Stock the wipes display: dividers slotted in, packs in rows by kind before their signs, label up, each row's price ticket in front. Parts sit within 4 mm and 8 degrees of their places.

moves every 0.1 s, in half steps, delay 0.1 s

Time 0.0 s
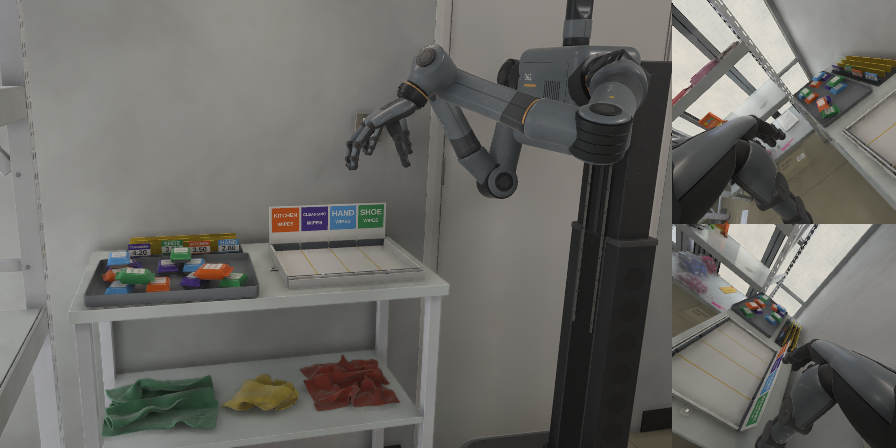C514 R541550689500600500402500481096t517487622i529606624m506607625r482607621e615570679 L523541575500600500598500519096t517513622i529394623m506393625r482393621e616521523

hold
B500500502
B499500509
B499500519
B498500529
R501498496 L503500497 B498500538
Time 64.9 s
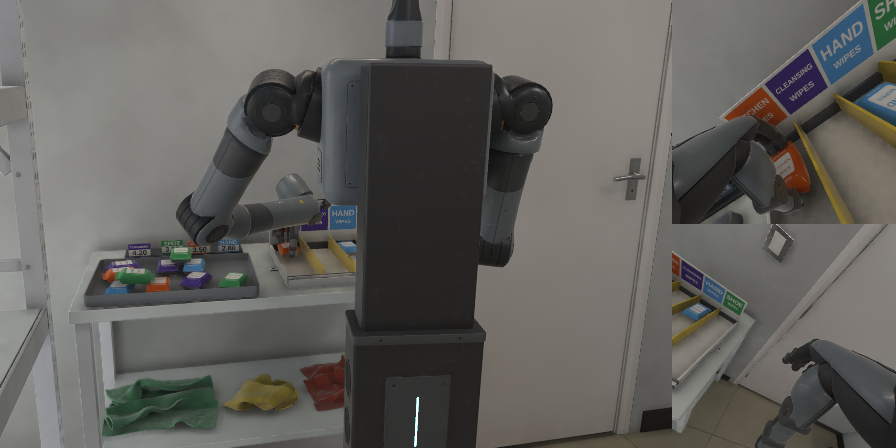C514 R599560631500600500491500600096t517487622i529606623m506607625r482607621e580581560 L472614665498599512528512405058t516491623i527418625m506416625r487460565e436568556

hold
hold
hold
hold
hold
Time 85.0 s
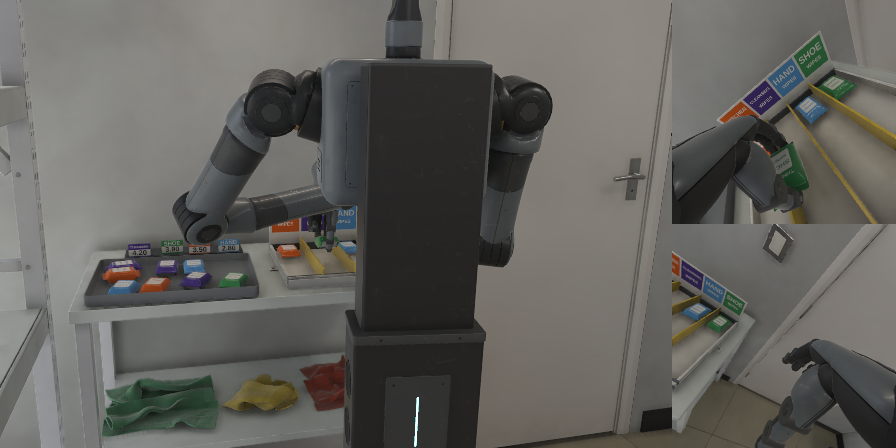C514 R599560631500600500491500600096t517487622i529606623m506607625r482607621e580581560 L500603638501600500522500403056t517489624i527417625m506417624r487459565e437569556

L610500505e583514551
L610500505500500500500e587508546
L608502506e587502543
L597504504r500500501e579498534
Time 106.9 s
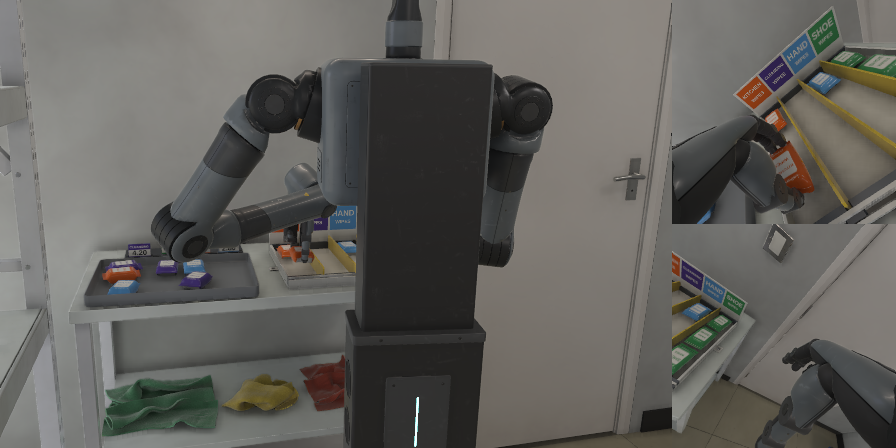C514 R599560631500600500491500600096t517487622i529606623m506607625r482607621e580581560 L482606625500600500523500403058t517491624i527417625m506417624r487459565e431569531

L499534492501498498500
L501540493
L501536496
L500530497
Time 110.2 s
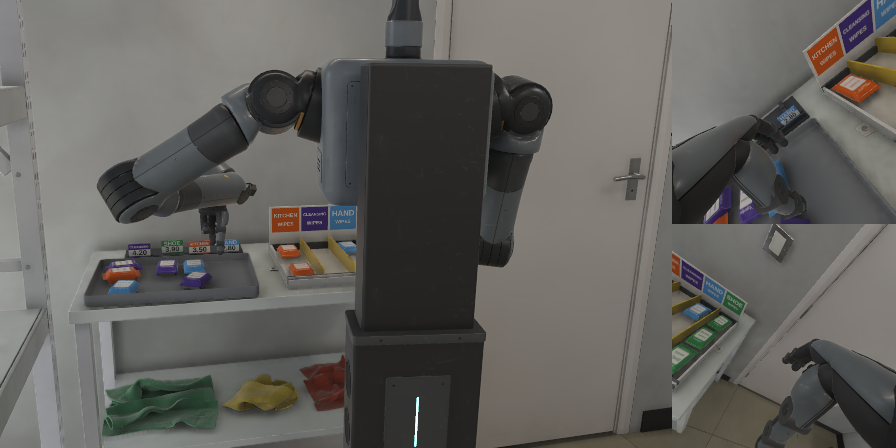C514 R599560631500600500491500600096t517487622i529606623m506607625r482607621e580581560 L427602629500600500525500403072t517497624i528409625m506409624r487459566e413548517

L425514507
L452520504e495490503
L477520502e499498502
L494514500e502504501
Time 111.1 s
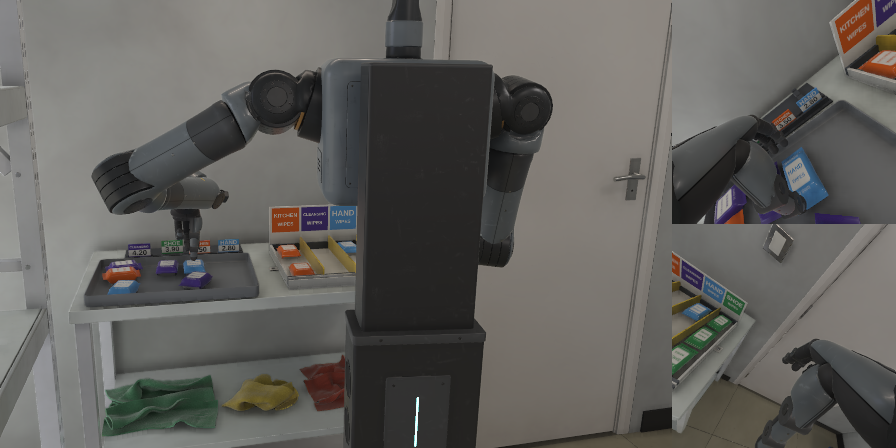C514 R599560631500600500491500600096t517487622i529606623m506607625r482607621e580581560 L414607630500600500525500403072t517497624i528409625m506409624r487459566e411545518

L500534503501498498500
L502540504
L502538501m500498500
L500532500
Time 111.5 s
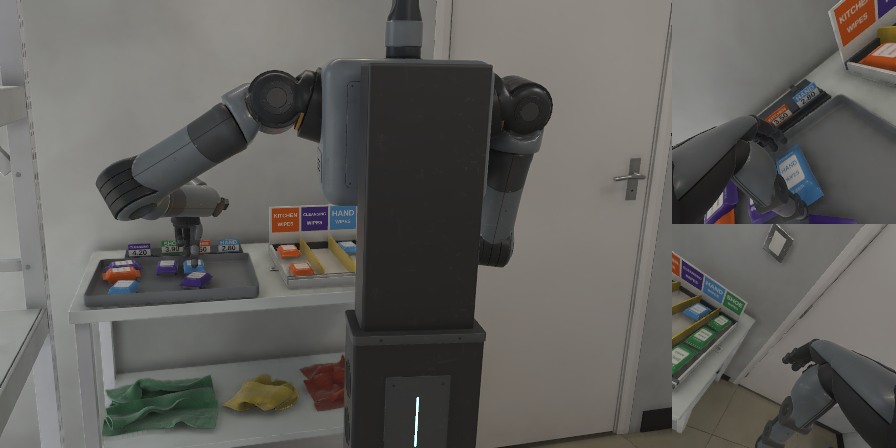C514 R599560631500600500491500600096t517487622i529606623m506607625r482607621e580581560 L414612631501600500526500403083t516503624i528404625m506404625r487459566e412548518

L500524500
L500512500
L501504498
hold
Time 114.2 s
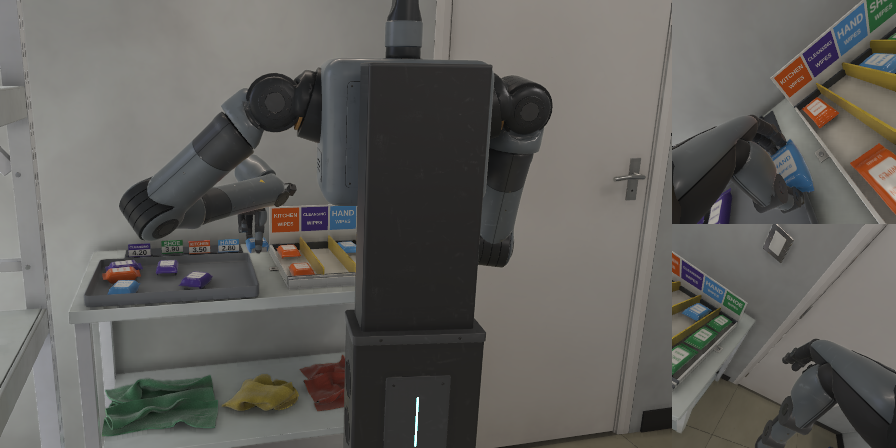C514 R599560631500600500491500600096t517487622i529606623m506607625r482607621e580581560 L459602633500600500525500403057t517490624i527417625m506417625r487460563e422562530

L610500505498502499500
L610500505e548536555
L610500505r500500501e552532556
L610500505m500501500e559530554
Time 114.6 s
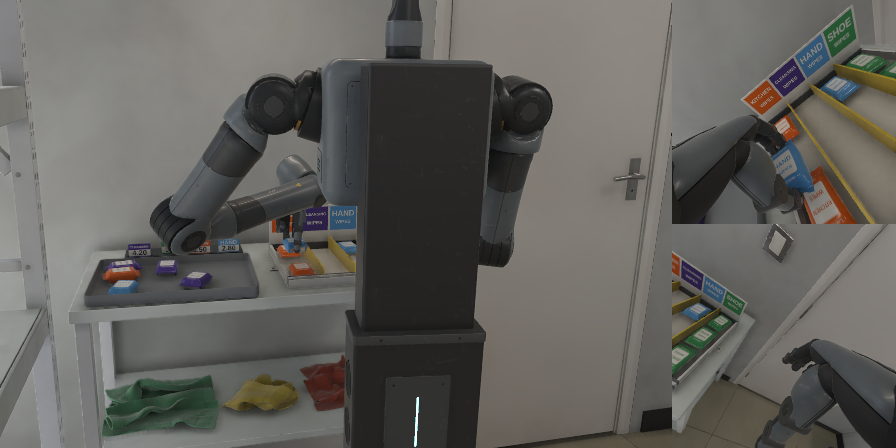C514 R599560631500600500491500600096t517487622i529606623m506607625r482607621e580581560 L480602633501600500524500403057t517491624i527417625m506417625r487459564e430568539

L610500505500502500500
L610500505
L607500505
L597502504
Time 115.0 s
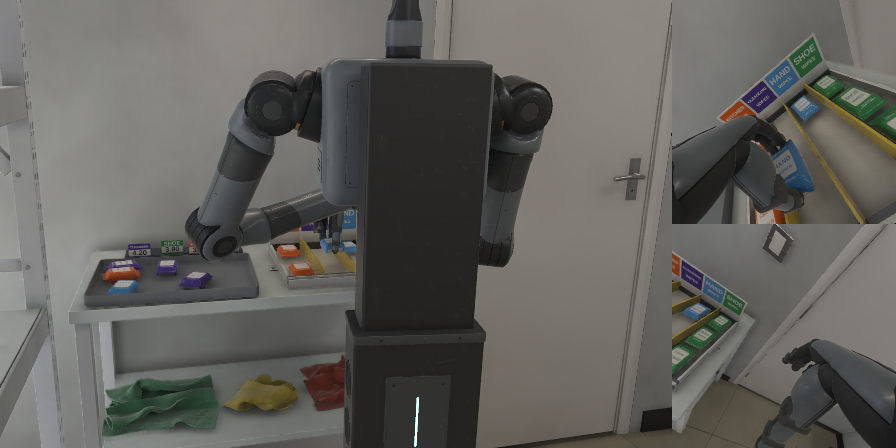C514 R599560631500600500491500600096t517487622i529606623m506607625r482607621e580581560 L507602634500600500523500403058t517491624i527417625m506417625r487460565e448575552

L581508504e552506534
L554514502
L530516499
L511510499
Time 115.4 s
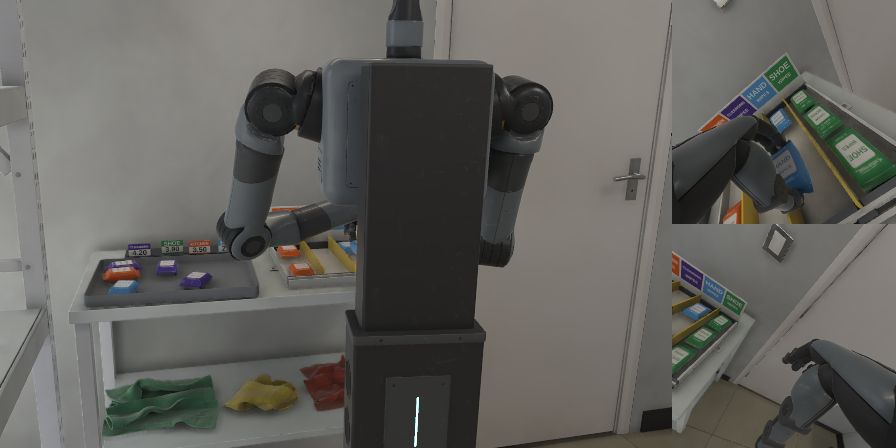C514 R600560631500600500491500600096t517487622i529606623m506607625r482607621e580581560 L521604635500600500523500403058t517491624i527417625m506417625r487460565e456576557

L503502500
hold
hold
hold
hold
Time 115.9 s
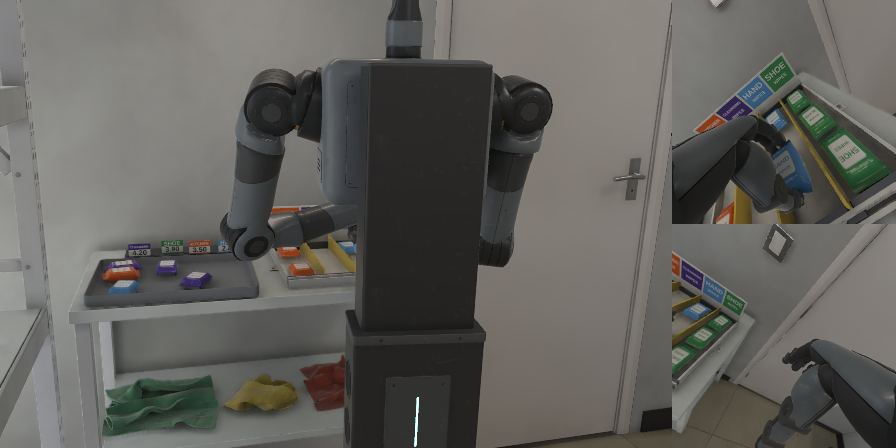C514 R599560631500600500491500600096t517487622i529606623m506607625r482607621e580581560 L523605635500600500523499403058t517491624i527417625m506417625r487460565e457577557

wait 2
L501518496
L502536491
L501540493
L501536496
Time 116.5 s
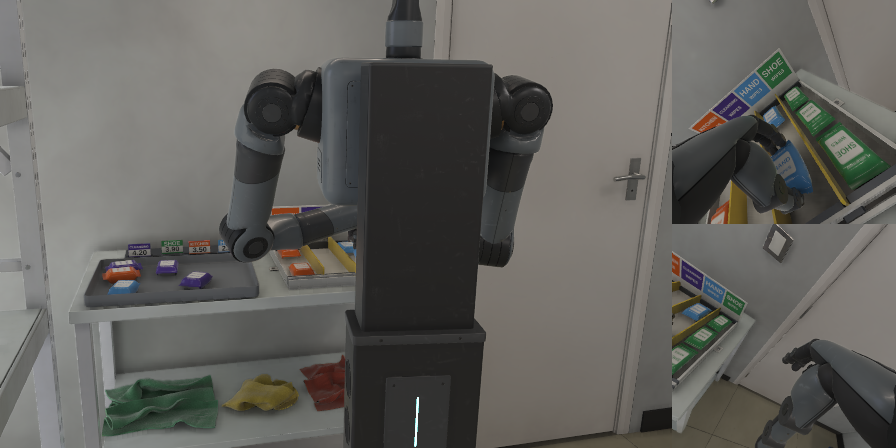C514 R599560631500600500491500600096t517487622i529606623m506607625r482607621e580581560 L523609634500600499523499403058t517491624i527417625m506417625r487460565e457577556

L500530497
L498524499
L500512500
hold
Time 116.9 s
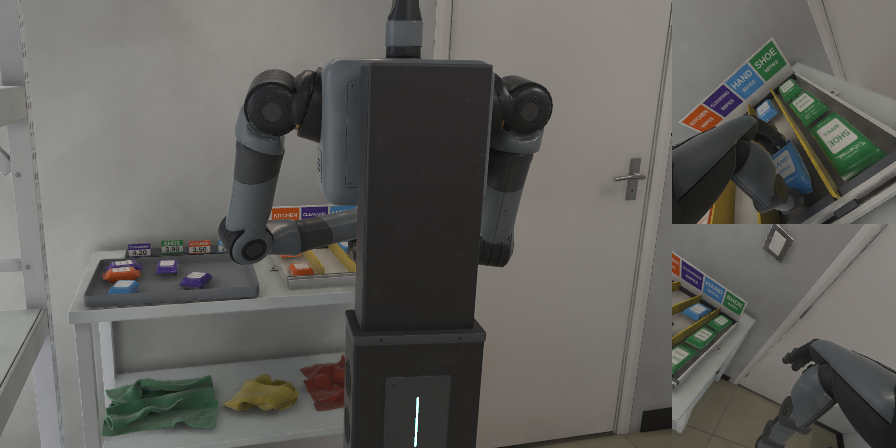C514 R599560631500600500491500600096t517487622i529606623m506607625r482607621e580581560 L523616633500600499523499403058t517491624i527417625m506417625r487460565e457578554

hold
L500500500
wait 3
L500500500
L500502500t500500499i500499500m500499500r500500501
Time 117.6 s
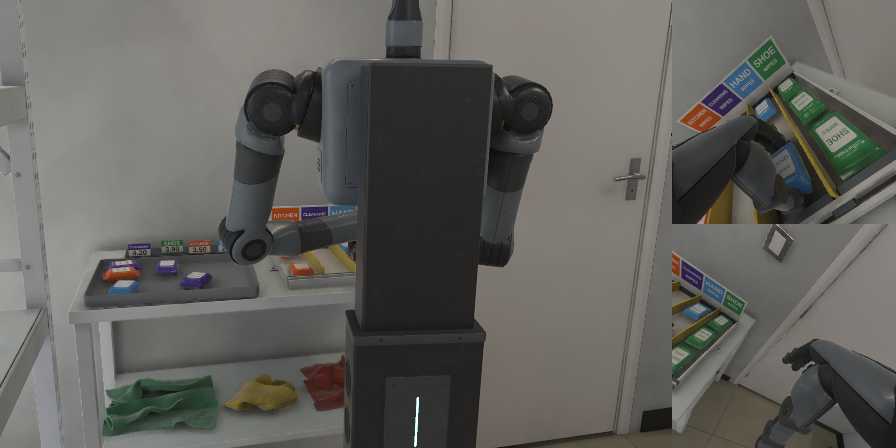C514 R599560631500600500491500600096t517487622i529606623m506607625r482607621e580581560 L523617634500600500523499403058t517491624i527417625m506417625r487460565e457578554

Lt500503500i500495500m500496500
Lt500505500i501493500m500493500r500500502
Lt500505501i501494500m500493500
L500498500t500503500m500494500
L500484500t500502500i500499500
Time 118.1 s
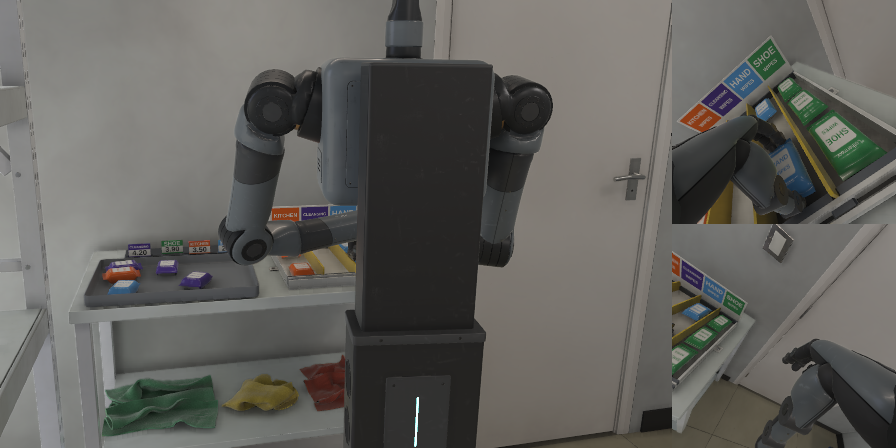C514 R599560631500600500491500600096t517487622i529606623m506607625r482607621e580581560 L523617634500600500523500403069t517496624i527411625m506411625r487460567e457578554

L498464499e497496510
L485444495t500498500i500501500m500502500r500500499
L465436491502502501500t500495500i500502500m500504499r500500497
L435452481500506500500
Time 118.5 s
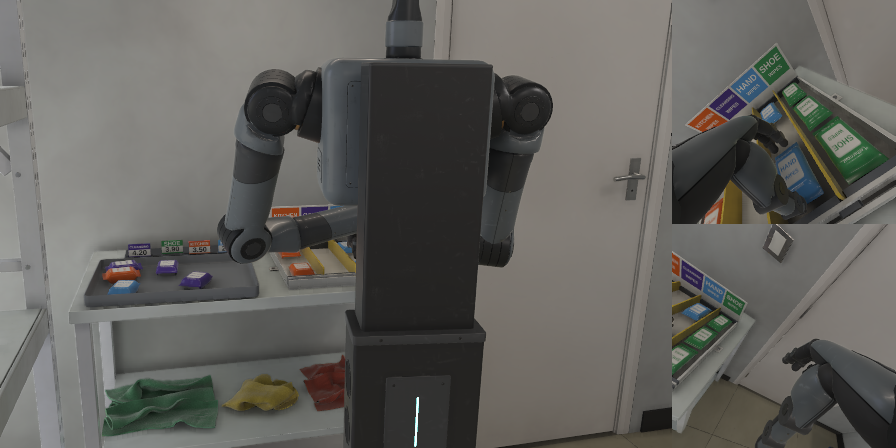C514 R600560631500600500491500600096t517487622i529606623m506607625r482607621e580581560 L521608633501600500523500403071t517497624i528410625m506409625r487460566e454577555

L409474474500508500500t500501500i500499500m500499500r500500501
L396490471499512502500e411474441
L396496471499514502500e406464437
L397498472500514500500e411454431
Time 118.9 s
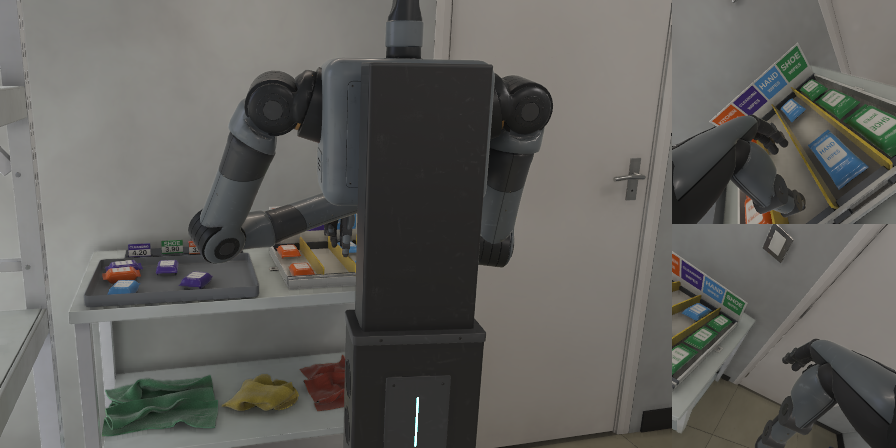C514 R599560631500600500491500600096t517487622i529606623m506607625r482607621e580581560 L504603628500600500517500401069t517495624i528410625m506410625r487460566e441574546

L397500472500514500500e415446427
L397500469500514500500e421434426
L397500469499514502500
L396498471499516502500
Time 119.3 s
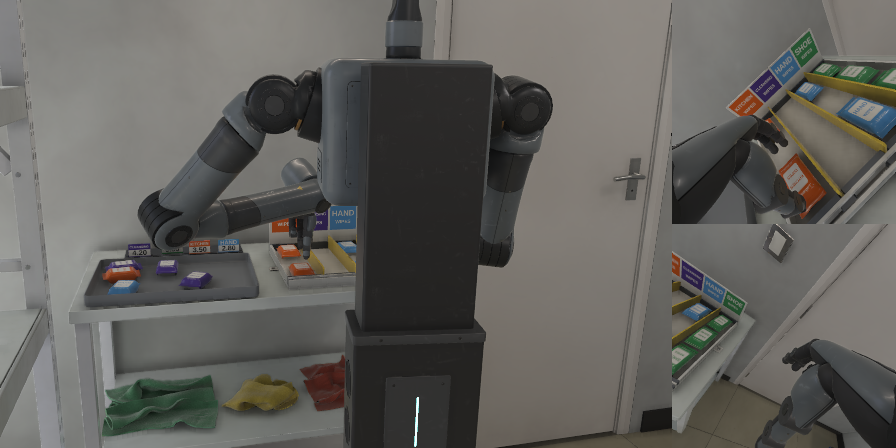C514 R599560631500600500491500600096t517487622i529606623m506607625r482607621e580581560 L482603622500600500506500400071t517496624i528409625m506409625r487460567e422562531

L397498472500516500500
L397500472500514500500
L397500472500514500500
L396500471500514500500
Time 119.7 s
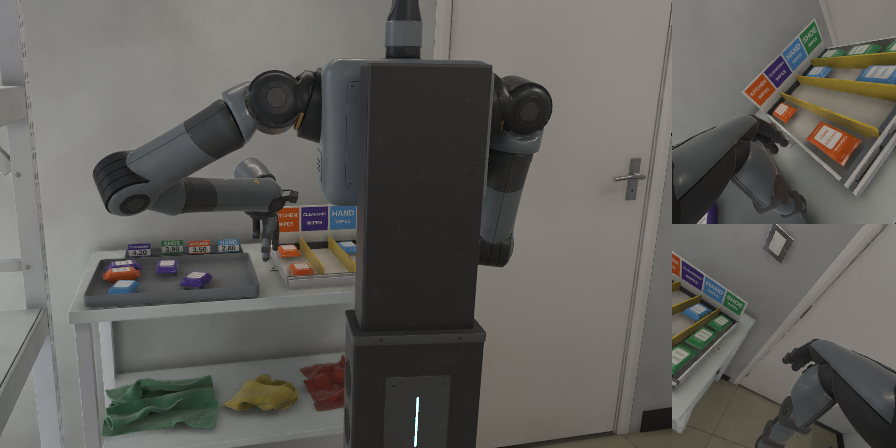C514 R599560631500600500491500600096t517487622i529606623m506607625r482607621e580581560 L459602616500600500495500400071t517496624i528409625m506409625r487460567e410542516

L396500471500514500500e476384469
L399500471502512501500e484386481
L402500473502512501500e491398492
L412506477499508502500e497424500
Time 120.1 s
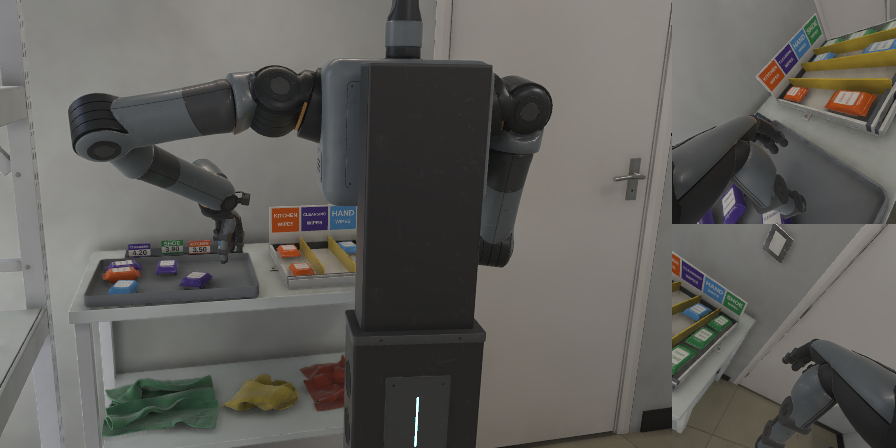C514 R599560631500600500491500600096t517487622i529606623m506607625r482607621e580581560 L437602610500600501484501401071t517496624i528409625m506409625r487460567e404517509

L426514481499504502500
L452520488
L475522492
L493514496500500500500
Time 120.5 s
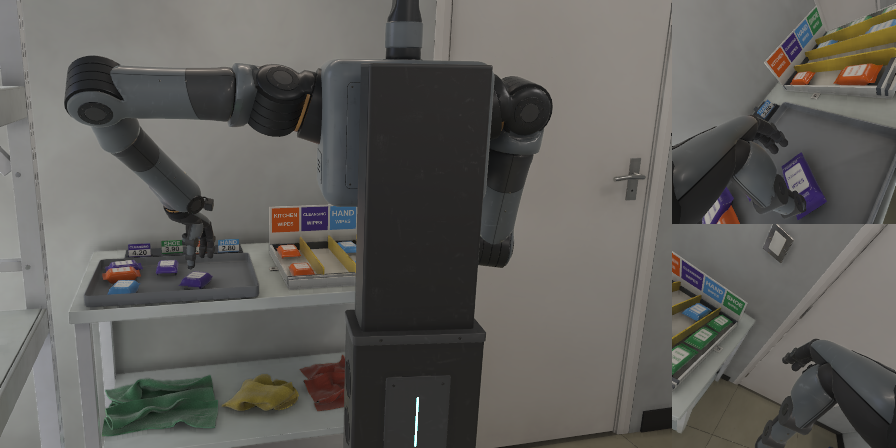C514 R599560631500600500491500600096t517487622i529606623m506607625r482607621e580581560 L421605606500600500480500402071t517496624i528409625m506409625r487460567e404506510

L498504499
hold
hold
hold
L500518500t500504500i500497500m500497500
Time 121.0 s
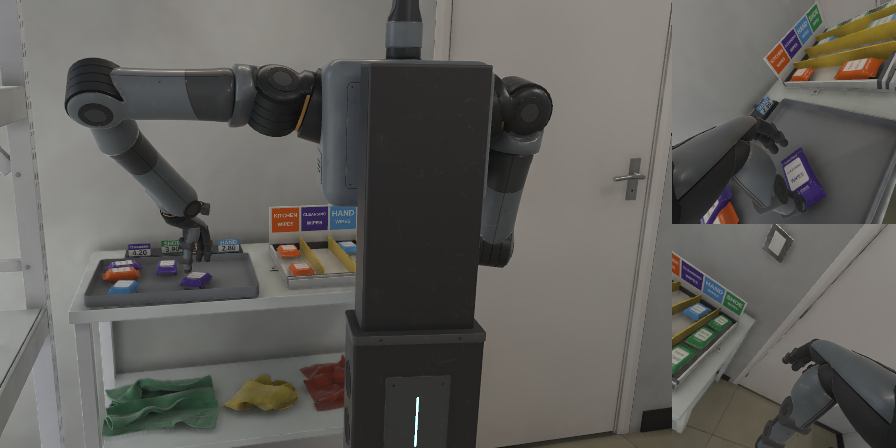C514 R599560631500600500491500600096t517487622i529606623m506607625r482607621e580581560 L420606606500600500480500402071t517496624i528409625m506409625r487460567e404507510

L497534500500502500500t500507500i501494500m500494500
L497540500
L500538500
L500530500
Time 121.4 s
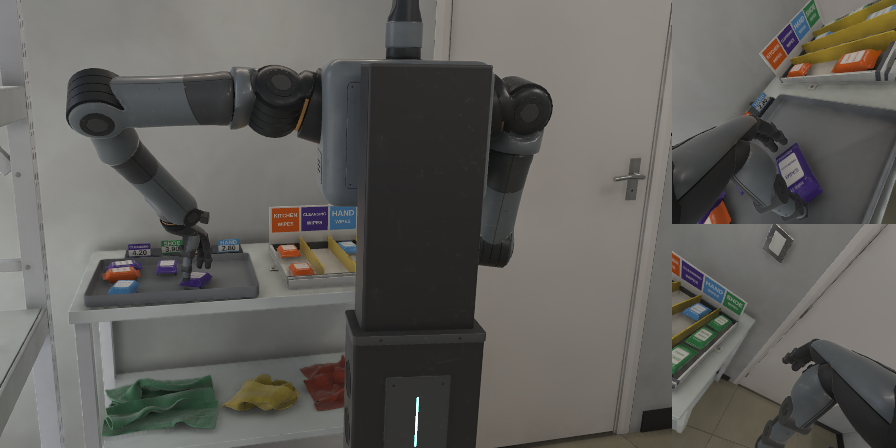C514 R599560631500600500491500600096t517487622i529606623m506607625r482607621e580581560 L420612606500600500479500402082t516502624i528404625m506404625r487460567e403512511

L501522498
L501512498
hold
L500500500
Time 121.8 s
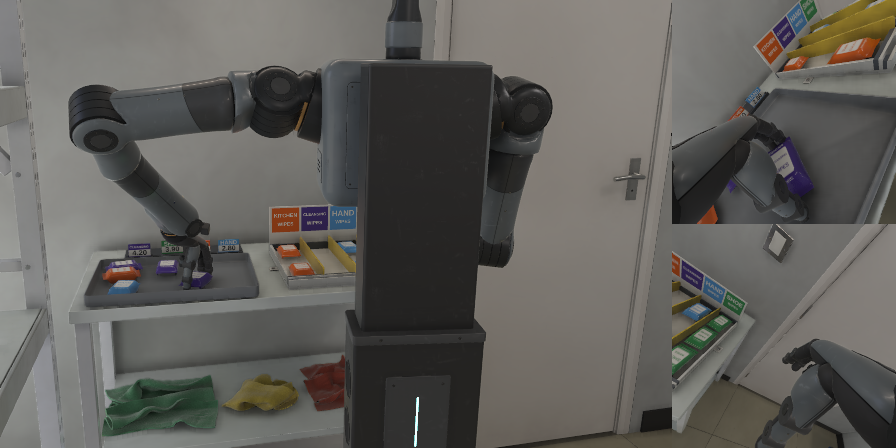C514 R599560631500600500491500600096t517487622i529606623m506607625r482607621e580581560 L420617606500600500479500402084t516503624i528404625m506403625r487460567e404517510

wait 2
L500500500t500495500i500505500m500505500
Lt500490500i499510500m500511500
L499502502t500489500i499511500m500512500
Lt500499500i500500499m500501500
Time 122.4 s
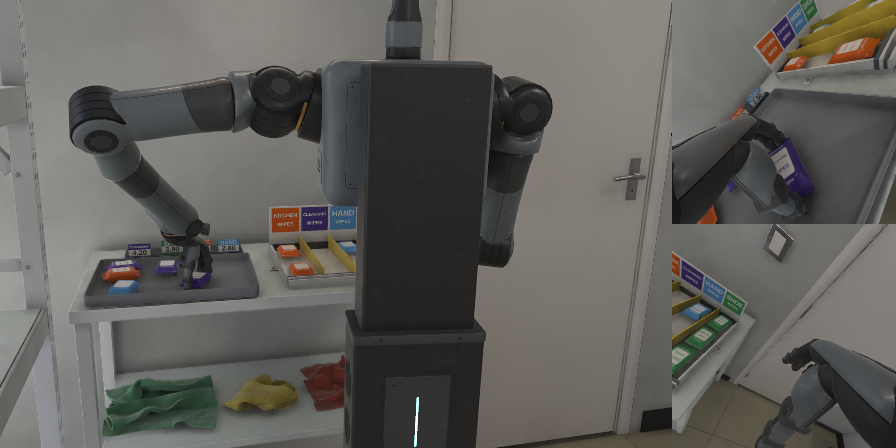C514 R599560631500600500491500600096t517487622i529606623m506607625r482607621e580581560 L420618606500600500479500402070t517497624i527411625m506410625r487460567e404517510

L500500500t500495500i500502500m500502500r500500498
Li500502500m500502500r500500497
hold
L500496500t500496500i500503500r500500497
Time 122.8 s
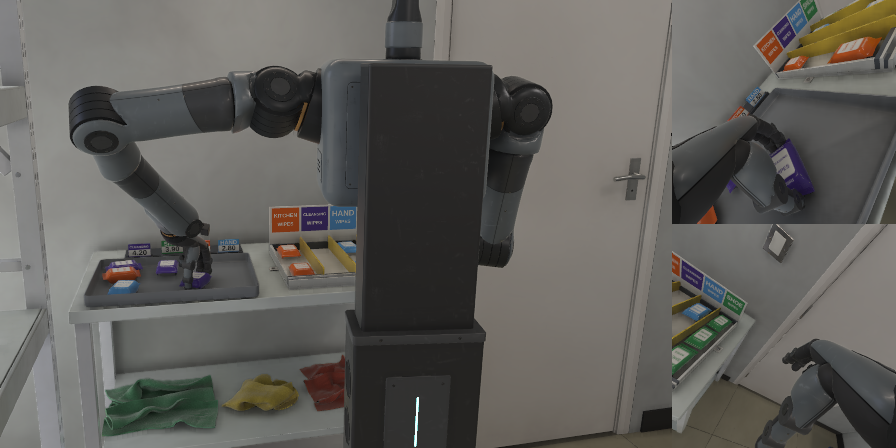C514 R599560631500600500491500600096t517487622i529606623m506607625r482607621e580581560 L420618606500600500479500402063t517493624i527414625m506414625r487459564e404518510

L500482500t500496500i500503500m500503500r500500497
L502464501
L511442509500498500500t500496500i500503500m500503499r500499498
L526430519500496500500t501495500m500503499r500499498
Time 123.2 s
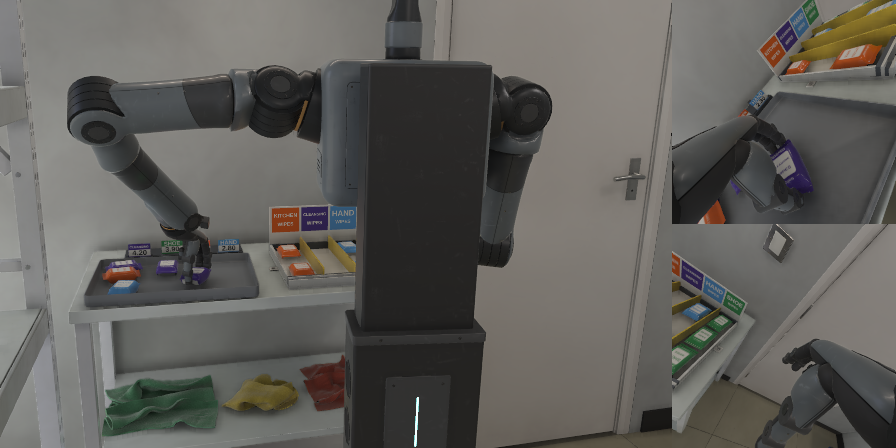C514 R599560631500600500491500600096t517487622i529606623m506607625r482607621e580581560 L420612606500600500479500402060t516491624i527415625m506415625r487459561e404514511

L550444540501492498500i500503500
L568468559501488498500m500503500
L577486569503484500500
L581496572506482500500t500497500
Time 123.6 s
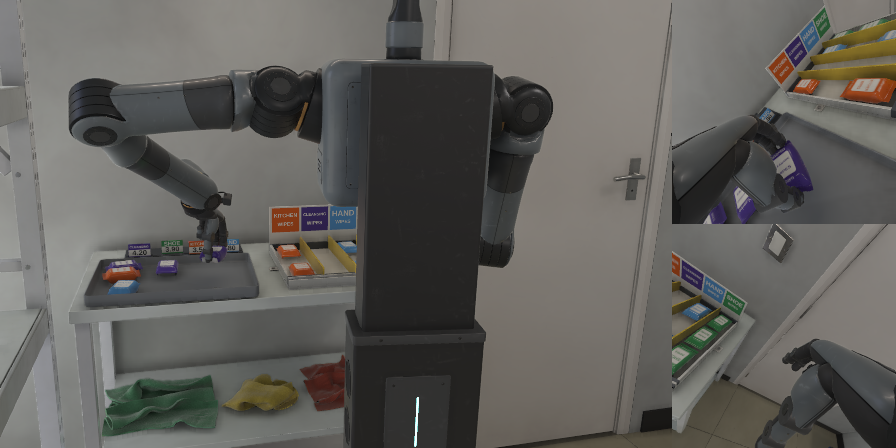C514 R599560631500600500491500600096t517487622i529606623m506607625r482607621e580581560 L432602616500600501486501401056t517489624i527417625m506417624r487458560e403515512

L585500570506482500500t500498500r500500501
L583500569506482500500m500501500r500501502
L583498569506482500500t500499500r500501503
L583498569506482500500i500501500
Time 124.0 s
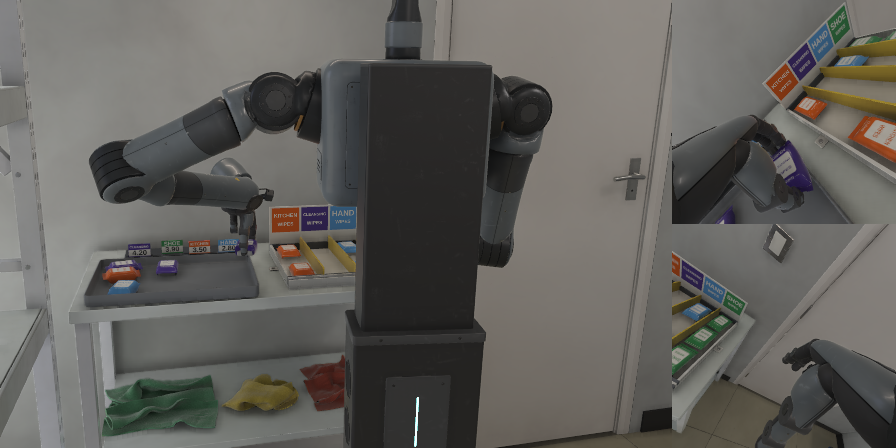C514 R599560631500600500491500600096t517487622i529606623m506607625r482607621e580581560 L452602633500600505502505400057t517490624i527417625m506417625r487459562e410546526

L582500571506482500500r500500502
L582500571506482500500t500499500r500500502
L583500569506482500500
L584500567504482501500e570544587
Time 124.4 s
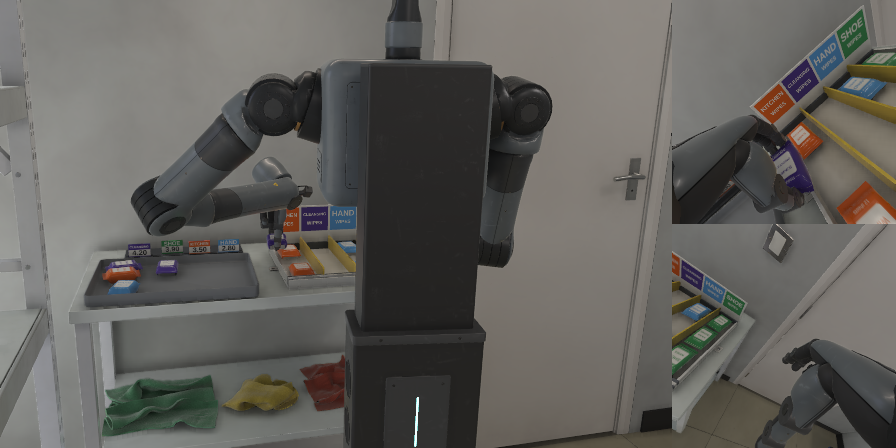C514 R599560631500600500491500600096t517487622i529606623m506607625r482607621e580581560 L468602646500600508514508401058t517491624i527417625m506417625r487459564e420559539

L582500568504482501500r500500501e573532587
L580500566504484501500t500497500e573524581
L573504560504490501500r500500499
L559506551503494500500t500496500
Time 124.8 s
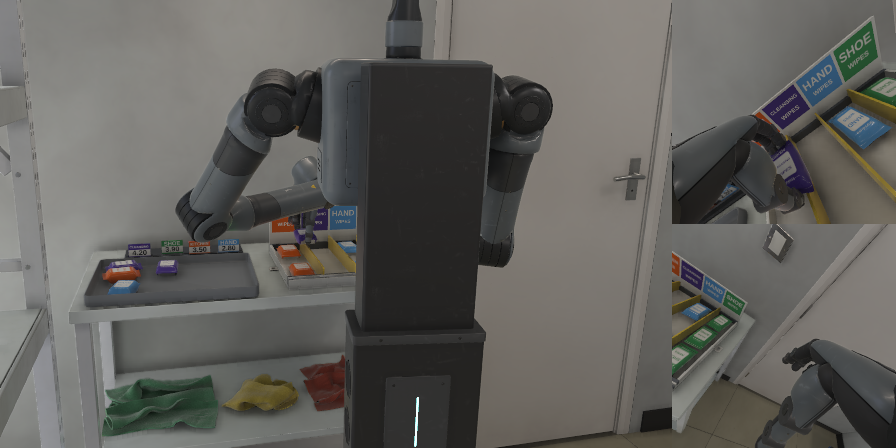C514 R599560631500600500491500600096t517487622i529606623m506607625r482607621e580581560 L485603661498599510526511404058t517491624i527417625m506417625r487459565e436567558

L539512534
L523514517
L508510507t500498500
L502502501
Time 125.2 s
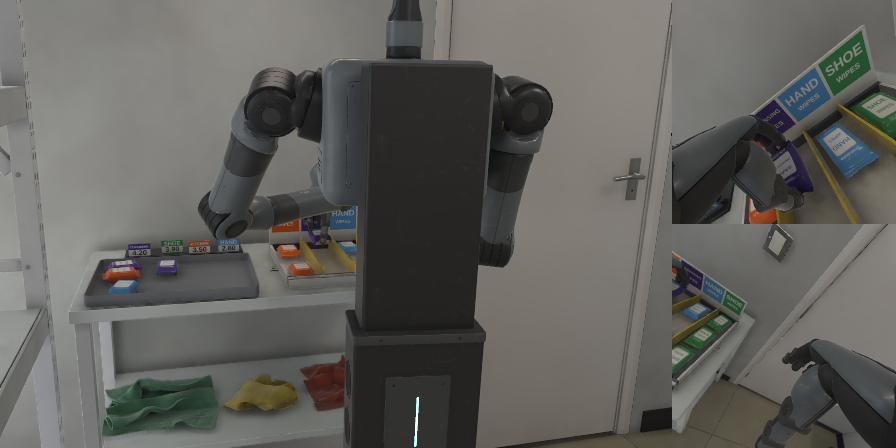C514 R600560631500600500491500600096t517487622i529606623m506607625r482607621e580581560 L493605667498599511528511405057t517490624i527417625m506417625r487459564e445568566

hold
Lr500500501
hold
Lt500499500
hold
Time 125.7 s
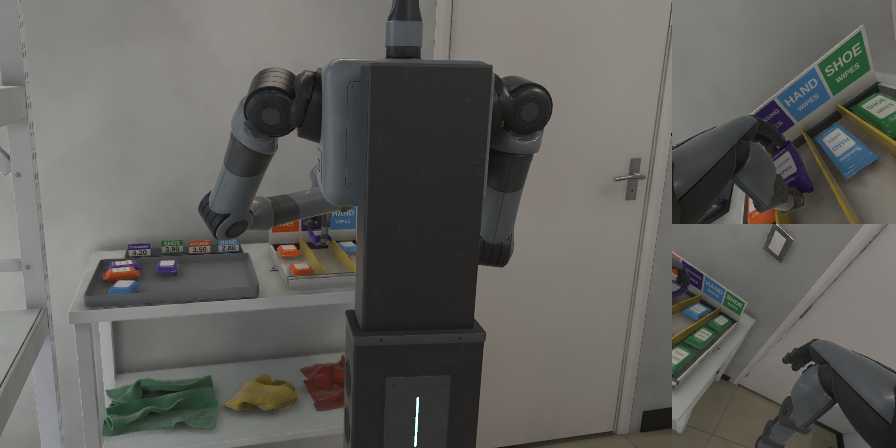C514 R599560631500600500491500600096t517487622i529606623m506607625r482607621e580581560 L493606667498599511528511405057t517491624i527417625m506417625r487460564e445568566

Lr500500501
Lt500497500
L500500500t500496500i500502500m500502500r500500499
L498512506502498501500t500495500
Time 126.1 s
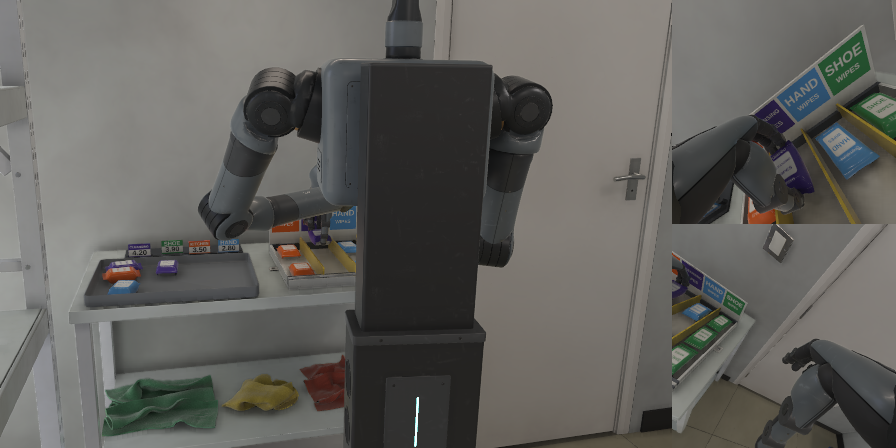C514 R599560631500600500491500600096t517487622i529606623m506607625r482607621e580581560 L493605667498599511528511405058t517492624i527417625m506417625r487460565e445568566

L497526513t500496500r500500498
L497532513503498500500i500501500m500501500
L496532507t500498500
L499530502
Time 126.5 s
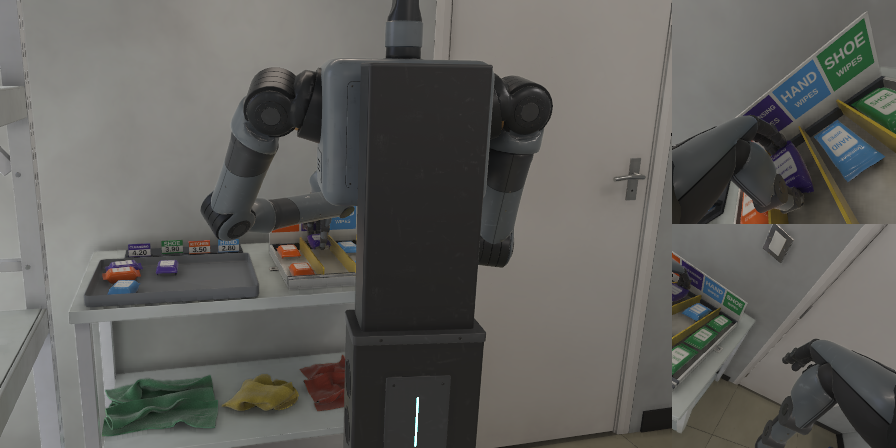C514 R599560631500600500491500600096t517487622i529606623m506607625r482607621e580581560 L493610669497599512529512405057t517490624i527417625m506418625r487459563e446569567

L500522500r500500501
L500512500t500499500
L500504500
Lr500500501
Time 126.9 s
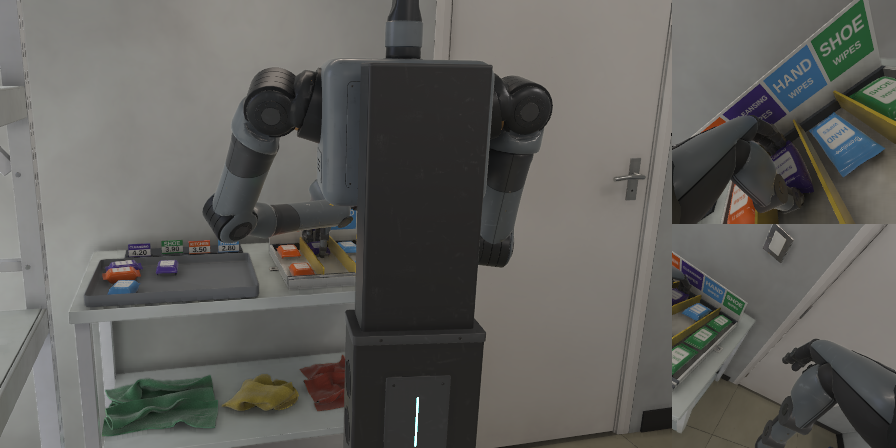C514 R599560631500600500491500600096t517487622i529606623m506607625r482607621e580581560 L492615670497599513529513405057t517491624i527417625m506418625r487460564e447570566

hold
hold
L500500500i500499500m500500499
L500502500t500501500i500497500m500497500r500500501
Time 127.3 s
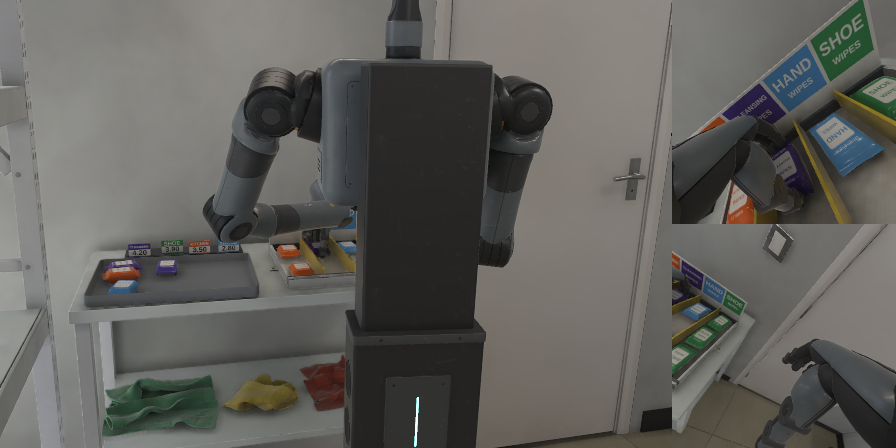C514 R599560631500600500491500600096t517487622i529606623m506607625r482607621e580581560 L492615670497599513529513405058t516491624i527417625m506417625r487460565e447570566

Lt500504500i501494500m500494500r500500502
Lt500506500i501494500m500493500
Li501495500m500494500
L501496498t501504500
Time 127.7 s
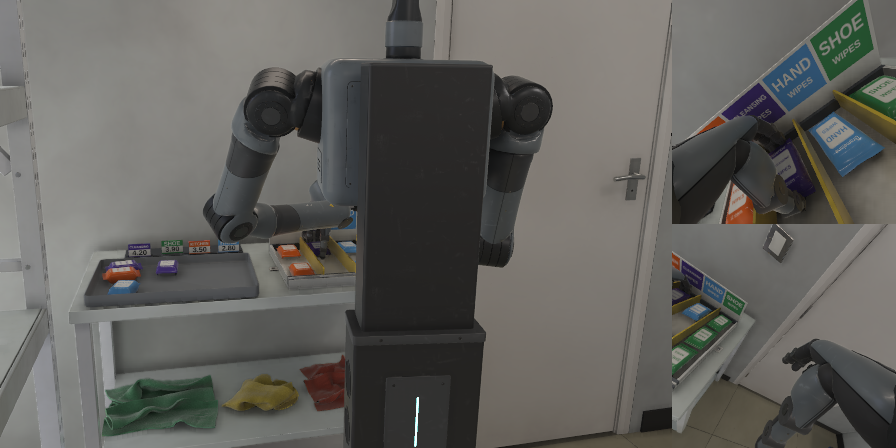C514 R599560631500600500491500600096t517487622i529606623m506607625r482607621e580581560 L492615670497599513529513405069t516496624i527411625m506411625r487460566e448570566

L501482498i500499500m500499500
L498464496t500501500e486492504
L492450472500502500500t500499500
L482446445
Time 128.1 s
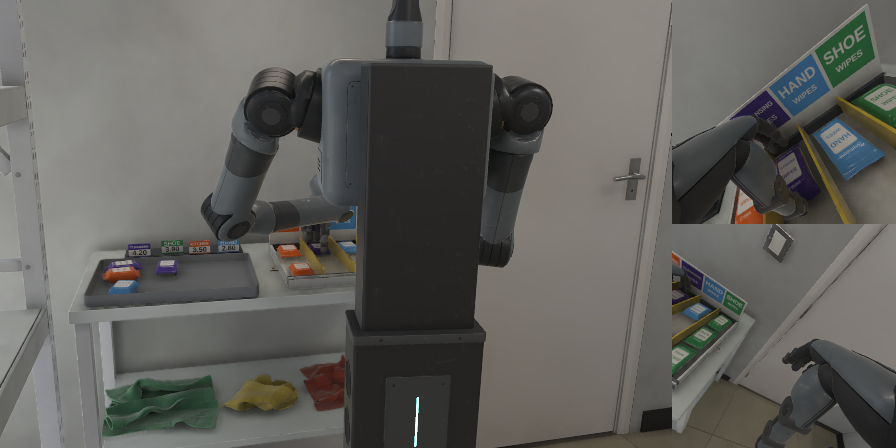C514 R599560631500600500491500600096t517487622i529606623m506607625r482607621e580581560 L492610669497599513529513405074t517499624i528409625m506409625r487460566e446569566

L454460428497502500500
L429476426497504500500
L414490431497506500500e426478420
L407498436496508499500e425466419
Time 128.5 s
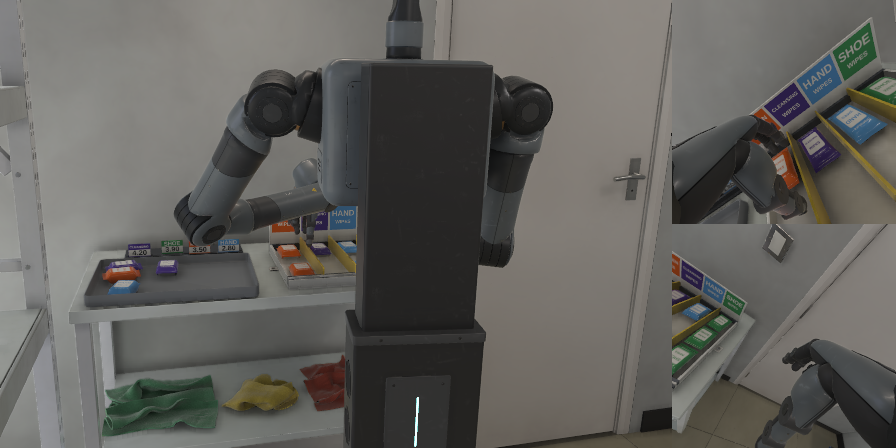C514 R600560631500600500491500600096t517487622i529606623m506607625r482607621e580581560 L481602654498599512526512404073t517498624i528409625m506409625r487460566e435568555

L408500439494508500500e430458419
L408500439494508500500
L406498440496508499500
L406500440496508499500
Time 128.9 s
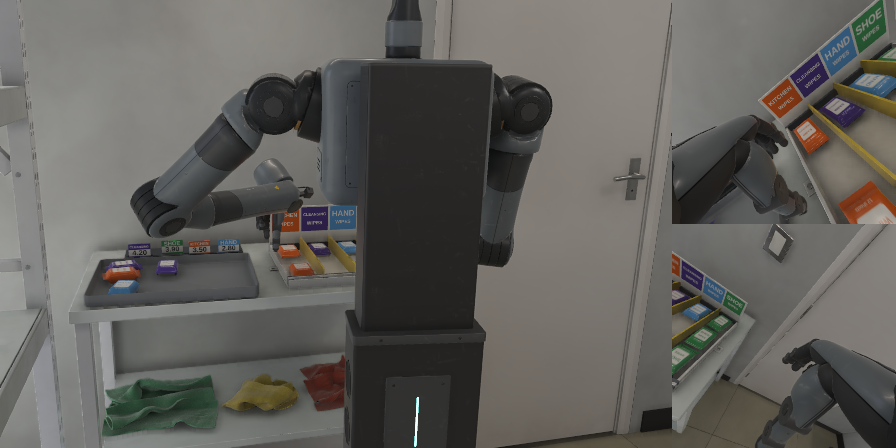C514 R599560631500600500491500600096t517487622i529606623m506607625r482607621e580581560 L461602641499600509520509402073t517498624i528409625m506409625r487460566e420560537

L408500439497508500500
L408500439497508500500
L408500439494508500500e464406435
L408500442494508500500e470400443
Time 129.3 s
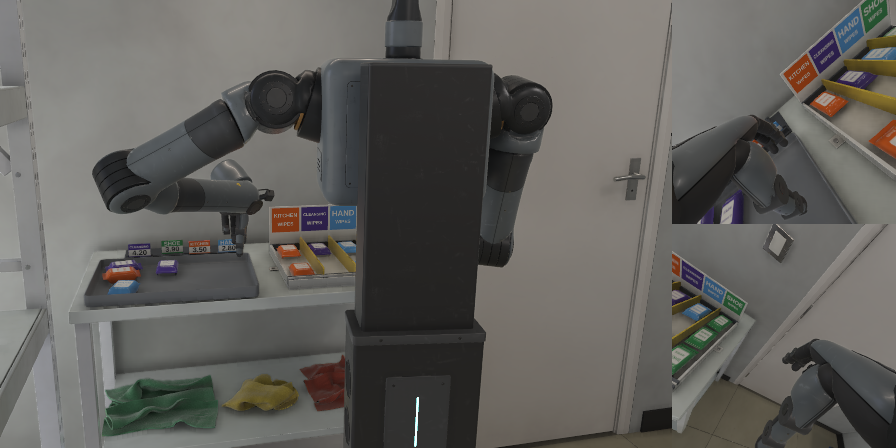C514 R599560631500600500491500600096t517487622i529606623m506607625r482607621e580581560 L438602626500600506513506401073t517498624i528409625m506409625r487460566e408539516

L408500442497508500500
L406500440497508500500
L408500439494508500500
L409500440494508500500
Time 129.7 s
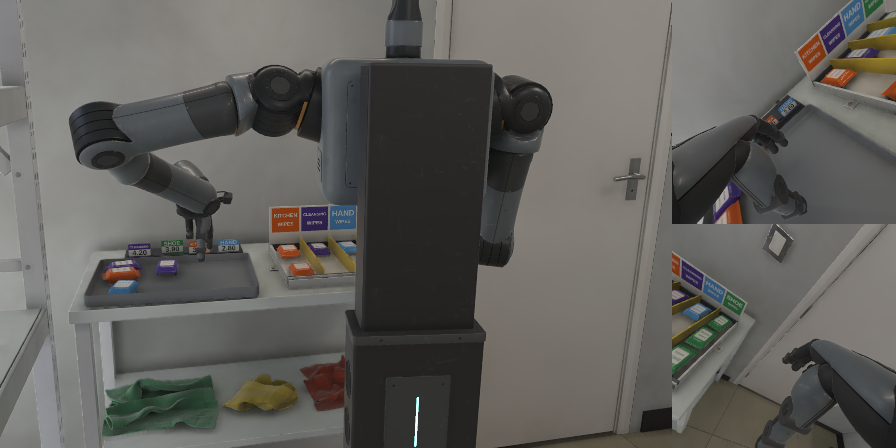C514 R599560631500600500491500600096t517487622i529606623m506607625r482607621e580581560 L420602615500600504508504400073t517498624i528409625m506409625r487460566e406523508

L409500440496508502500
L409500440496508502500e504422493
L415502445496506499500e504442498
L423502452497504500500e507478485
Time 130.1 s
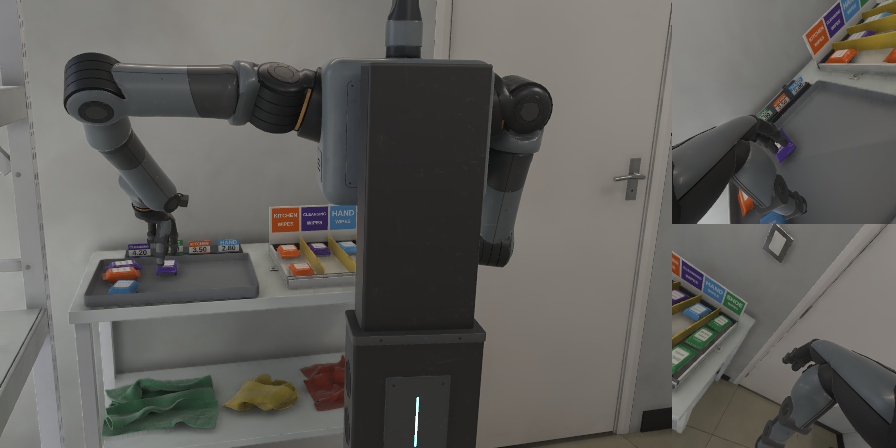C514 R599560631500600500491500600096t517487622i529606623m506607625r482607621e580581560 L400602602500600502502502400073t517498624i528409625m506409625r487460566e406505504

L429504454497504500500e509504474
L431508454e509524471
L445514463499502502500e509538471
L467522474e507542477
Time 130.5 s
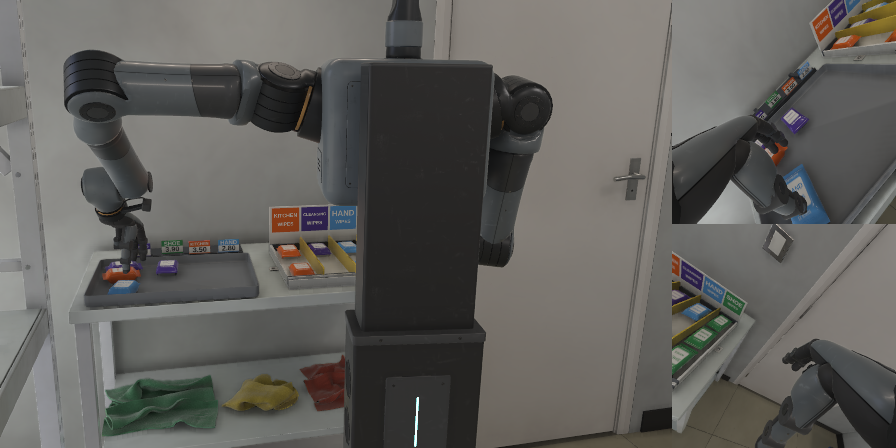C514 R599560631500600500491500600096t517487622i529606623m506607625r482607621e580581560 L384604592500600501499501400073t517498624i528409625m506409625r487460566e408506498

L485522487e505536491
Le502516494
L500502500
hold
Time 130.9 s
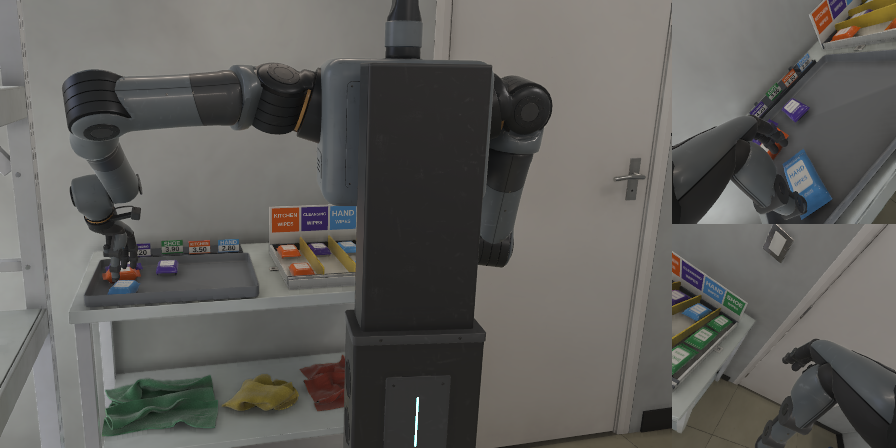C514 R599560631500600500491500600096t517487622i529606623m506607625r482607621e580581560 L382607590499600500499500400073t517498624i528409625m506409625r487460566e409511496

hold
hold
L501518498t500503500i500497500m500497500e503518497
L504534498498498499500t500506500i501494500m500494500e507540492
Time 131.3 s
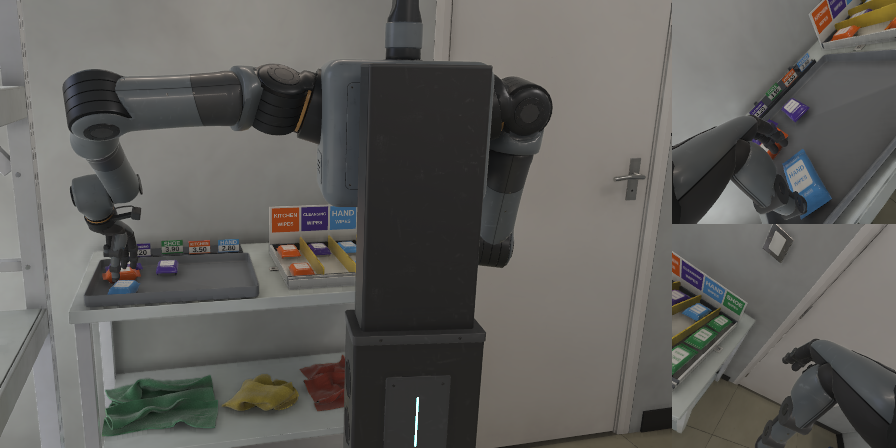C514 R599560631500600500491500600096t517487622i529606623m506607625r482607621e580581560 L382607590499600500499500400073t517498624i528409625m506409625r487460566e409511496

L504540498e504538498
L501538498m500497500e499524507
L500530500e498516509
L500522500e498514509
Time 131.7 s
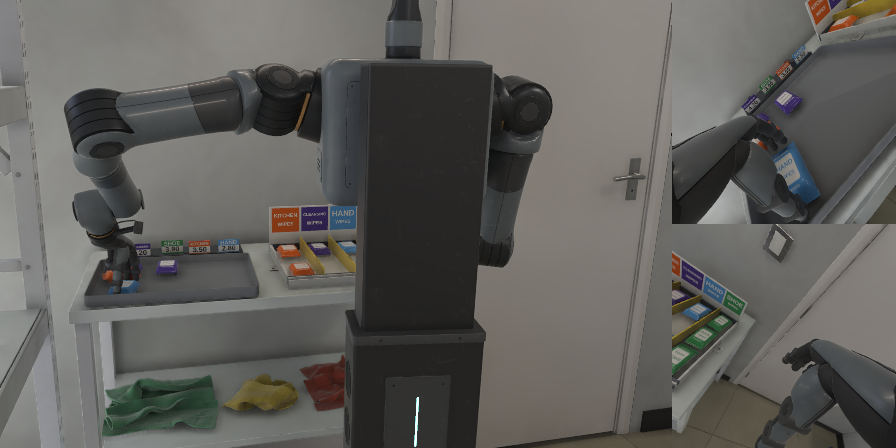C514 R599560631500600500491500600096t517487622i529606623m506607625r482607621e580581560 L383615590500600499500499400084t517504624i528403625m506403625r487460566e409518497

L500512500e500508503
Le501502498
hold
hold
